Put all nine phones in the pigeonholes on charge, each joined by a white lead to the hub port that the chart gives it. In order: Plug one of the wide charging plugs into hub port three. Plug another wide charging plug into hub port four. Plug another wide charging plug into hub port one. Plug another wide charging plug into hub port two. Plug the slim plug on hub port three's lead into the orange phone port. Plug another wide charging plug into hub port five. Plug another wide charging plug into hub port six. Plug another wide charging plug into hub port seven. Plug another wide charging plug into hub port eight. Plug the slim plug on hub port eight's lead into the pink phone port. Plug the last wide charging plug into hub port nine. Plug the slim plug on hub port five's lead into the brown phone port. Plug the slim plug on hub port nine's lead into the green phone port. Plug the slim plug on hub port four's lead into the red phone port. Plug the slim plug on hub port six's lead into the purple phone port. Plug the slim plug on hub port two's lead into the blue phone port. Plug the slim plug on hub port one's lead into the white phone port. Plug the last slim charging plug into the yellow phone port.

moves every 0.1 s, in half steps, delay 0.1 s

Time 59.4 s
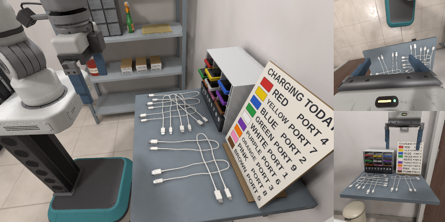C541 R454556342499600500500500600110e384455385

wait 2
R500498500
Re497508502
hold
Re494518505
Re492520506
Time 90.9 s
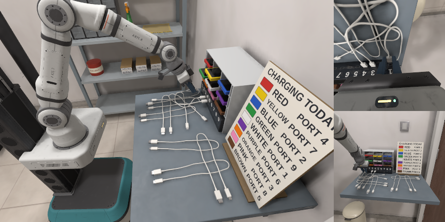C541 R526620424550587505489500599015e417526402

R512500499
R512500499
R511500502
R513500500
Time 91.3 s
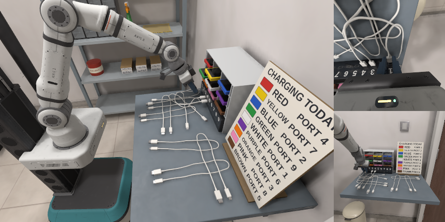C541 R528620424550587505489500599015e419527402

R511500502
R513500500
R513500500
R513498500
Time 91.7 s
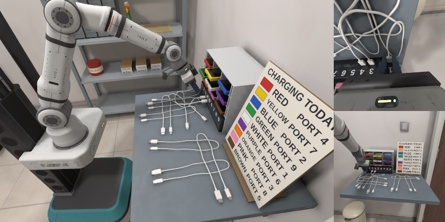C541 R531620424549587505489500599015e421528402

R513498500
R518500501
R518500501
R521500501
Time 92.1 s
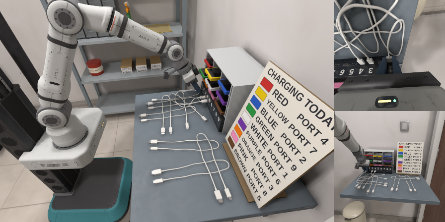C541 R532620425549587505489500599015e423529402

R521500501
R523500500
R503502500500500500500
R504502499500500497500
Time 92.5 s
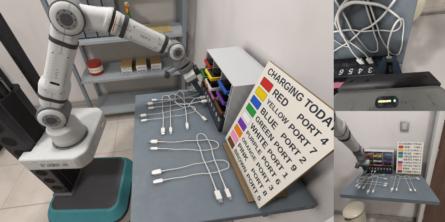C541 R532620425547588505490500599015e423529403

hold
hold
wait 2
R500500500500500500500
hold
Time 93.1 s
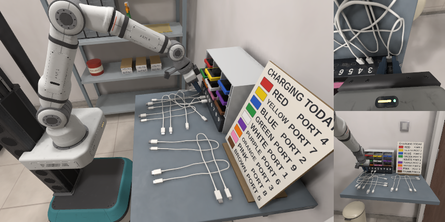C541 R532620425548588505489500599015e423529403

hold
hold
R500500500500500500510
R500500500500500500506
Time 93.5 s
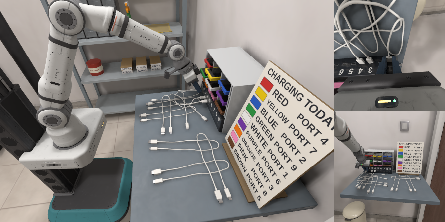C541 R532620425548588505489500599015e423529403

hold
R500500500
hold
hold
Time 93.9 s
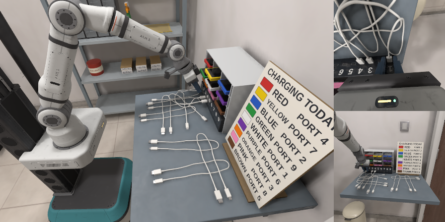C541 R532620425548588505489500599021e423529403

hold
R494488499500500497500
R488474497502498496500
R472466496500480497500
R457468493499456498500
R447476490500438500507
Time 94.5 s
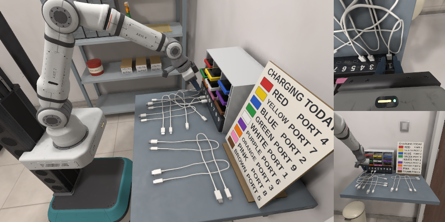C541 R529616424549587510481500598021e416525400

R448486491500430500500
R454496492500426500500
R450502493498420501500
R439500489498408501500
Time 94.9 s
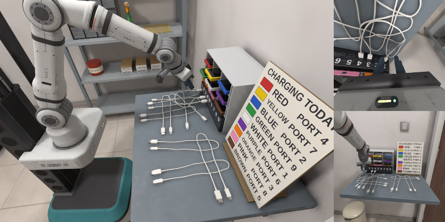C541 R518613422539586532437499577028e412523394

R433500488499398498500
R431500485499394498500
R428502484500392500500
R427502483498392501500
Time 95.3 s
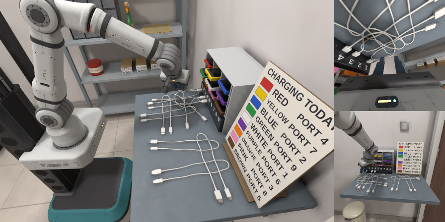C541 R505613420510586549402501518028e416524391

R428502482498392501500
R427502480498394501500
R429502479498394501500
R429502476497392500500
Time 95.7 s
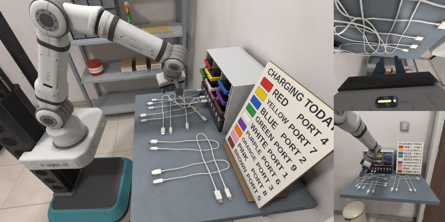C541 R490613416473586543415501447028e421527391

R432504476497394500500
R435508477498398501500
R448518481498418501500
R472530489500452500500
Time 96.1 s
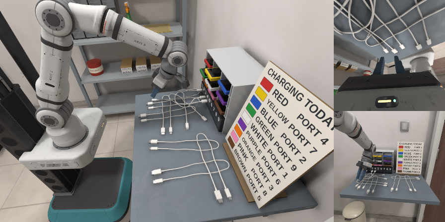C541 R476614411452586515472501404028e420527396

R491530494500480500500
R499518498
hold
hold
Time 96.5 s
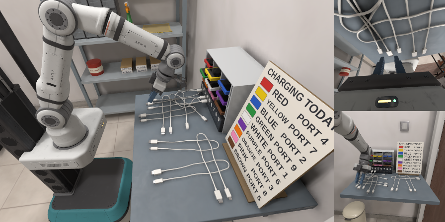C541 R474619410450586507486500401028e421527396

hold
R500510497499502498495
R498520494
R496526495500502500500
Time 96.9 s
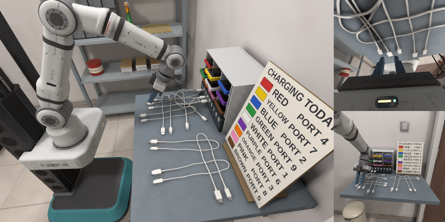C541 R474621410451587507485500401023e421527396

R499524498
R500520500
R500516500
R499516498
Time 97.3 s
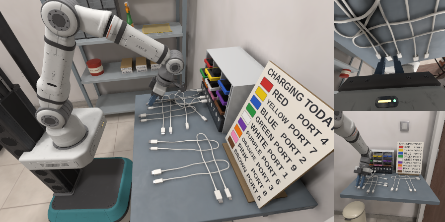C541 R474625409450587508485500401023e423528396

R500504500
R500502500500500500477
hold
hold
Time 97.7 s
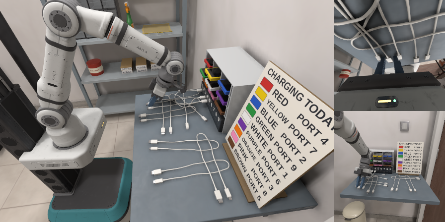C541 R474625409450586508485500401017e423528396

hold
hold
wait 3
R501488502
R501468502500504500500
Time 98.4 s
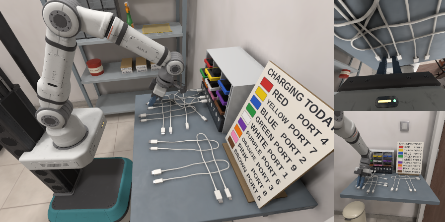C541 R474625409450586508485500401015e423528396

R507442502500516500500
R516430505500534500500
R534450509500562500500
R547478512500586500500
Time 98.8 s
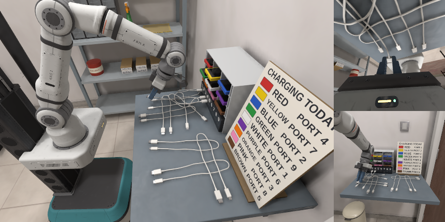C541 R477613411454587519462500407015e420526394

R554498512502600499500
R557500512502602499500
R557498512502602499500
R558500511500602500500
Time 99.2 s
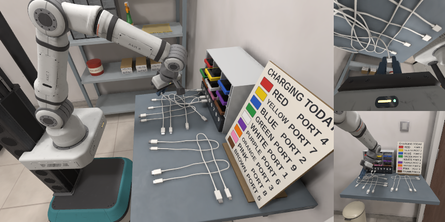C541 R489613413477587545411500455015e417525390

R557498509500602500500
R559498508502602499500
R559498505502602499500
R556500505500602500500
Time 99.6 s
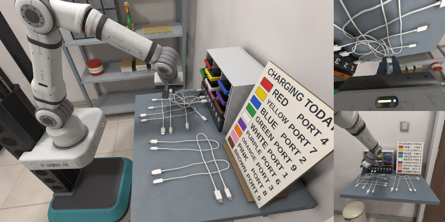C541 R501613415512586549403500525015e410522390

R556498505500602500500
R555498503500600500500
R550498503502588499500
R542498503500576497500
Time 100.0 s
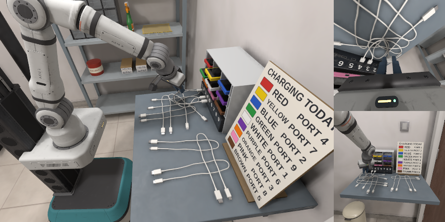C541 R512613416540587530441500580015e406521393

R540500503502570499500
R548514504500566500500
R558530504500560500500
R551538504500540500500
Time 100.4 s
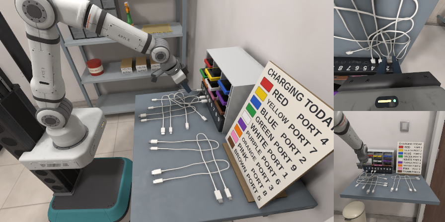C541 R523617417549587506486501599015e412523398

R534530502
R514516499
hold
hold
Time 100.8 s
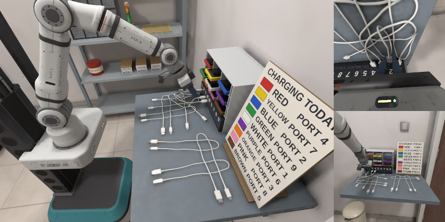C541 R526620417550587505490500599015e417525399

hold
R500500500
R504500502
R510500503
R512500503
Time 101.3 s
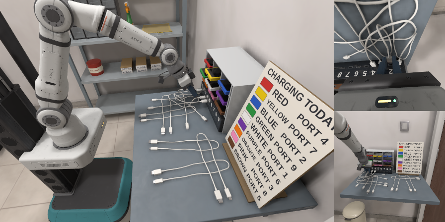C541 R527620417550587505490500599015e418526399

R511500502
R511500502
R513500500
R513500500
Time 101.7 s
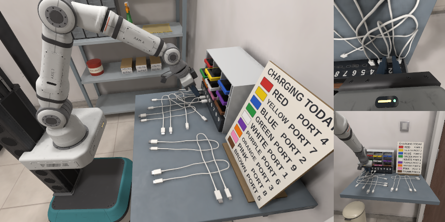C541 R530620417550587505490500599015e420527399

R511500502
R511500502
R513498500
R516498501
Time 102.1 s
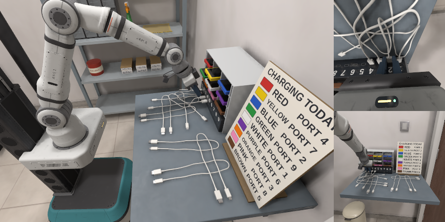C541 R531620417549587505490500599015e421528400

R517498502
R520500503
R521500501
R521500501
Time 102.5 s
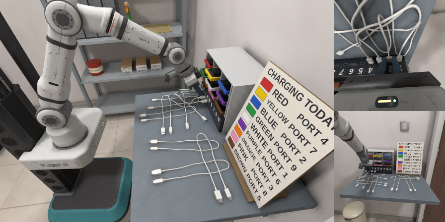C541 R533620418548588505490500599015e423529400

hold
R503502500500500500500
R504500499500500497500
hold
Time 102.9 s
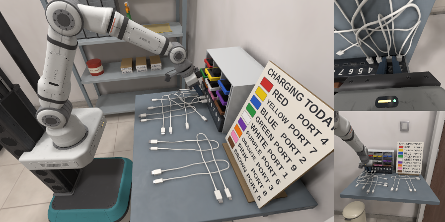C541 R533620418548588505490500599015e423528400

hold
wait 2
R500500500500500500500
hold
hold
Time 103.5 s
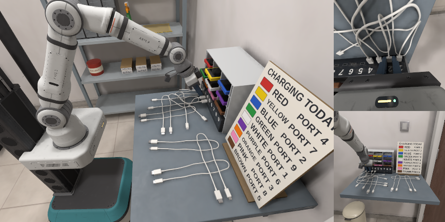C541 R533620418548588505490500599015e423528400

hold
R500500500500500500510
R500500500500500500506
hold
hold
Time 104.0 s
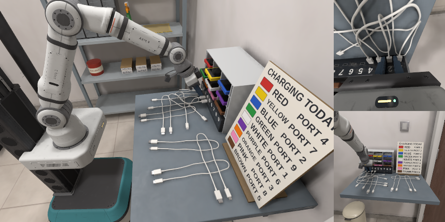C541 R533620418548588505490500599021e423528400

hold
R497490500500500497500
R493480498501500494500
R481468482502510493500
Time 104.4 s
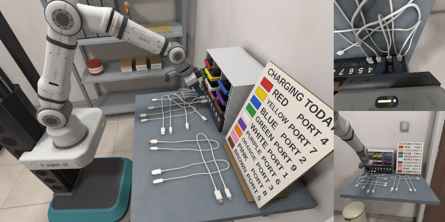C541 R532618418549587505490500599021e421527400

R470464457505526494503
R471470429510546490500
R476484405512562486500
R492496393510570483500
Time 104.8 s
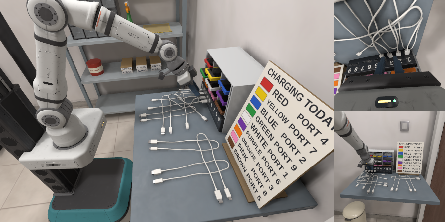C541 R527613405555583495518494598024e412523396

R505500391508574481500
R516506402505570481500
R519516413504562482500
R518524441500542487500
